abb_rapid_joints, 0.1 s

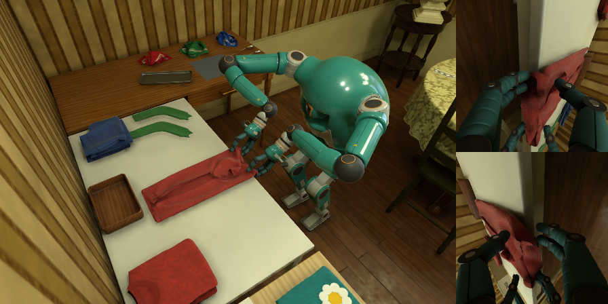R joints 118 56 -96 133 31 -84 -67, 530 -69 3, 75 9 -66, -66 0 -75, 43, tips 0 -45 145, 12 15 147, -12 15 147. L joints 111 56 -89 132 -151 87 107, 535 70 2, 76 -8 -65, 65 -1 76, 42, tips 0 46 145, 12 -11 147, -12 -15 147. Torso joints 315. Base. Camera 1068 726 958, -37 -60 -71, -85 53 -1
T_ROB_R: MoveAbsJ [117.9,56.0,-95.6,132.9,30.9,-83.6,-67.2], vmax, fine, tool0;
T_ROB_R: g_MoveTo 42.9;
T_ROB_R: Set_thumb [0.0,-45.2,145.5];
T_ROB_R: Set_index [11.5,14.7,146.7];
T_ROB_R: Set_middle [-11.5,14.9,146.7];
T_ROB_L: MoveAbsJ [111.4,56.1,-88.7,132.3,-150.9,86.5,107.2], vmax, fine, tool0;
T_ROB_L: g_MoveTo 41.8;
T_ROB_L: Set_thumb [0.0,45.9,145.3];
T_ROB_L: Set_index [11.5,-11.4,147.1];
T_ROB_L: Set_middle [-11.5,-14.6,146.6];
Set_torso [315.3];
Set_base [0.0,0.0,0.0];

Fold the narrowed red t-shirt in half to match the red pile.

T_ROB_R: MoveAbsJ [118.2,56.2,-95.3,132.7,31.4,-83.4,-67.5], vmax, fine, tool0;
T_ROB_R: g_MoveTo 38.2;
T_ROB_R: Set_thumb [0.0,-44.2,145.5];
T_ROB_R: Set_index [11.5,9.7,146.7];
T_ROB_R: Set_middle [-11.5,9.9,146.8];
T_ROB_L: MoveAbsJ [111.6,56.4,-88.4,132.2,-150.4,86.4,106.9], vmax, fine, tool0;
T_ROB_L: g_MoveTo 36.6;
T_ROB_L: Set_thumb [0.0,45.4,145.3];
T_ROB_L: Set_index [11.5,-5.4,146.1];
T_ROB_L: Set_middle [-11.5,-9.6,146.6];
